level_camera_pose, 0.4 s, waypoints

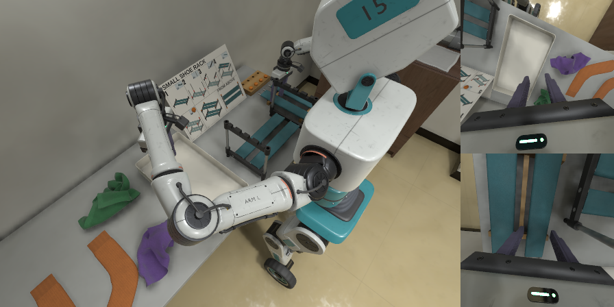R 229 914 1027, -8 99 -9, -66 -12 -74, 71. L -203 641 443, 0 100 1, -19 1 -98, 42. Base. Camera 960, -2 81 58, 100 2 0
R557729507492599491434488426071 L449660361500600501481501402042 B500500500

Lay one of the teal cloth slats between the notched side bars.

R557732506492599491434488426035
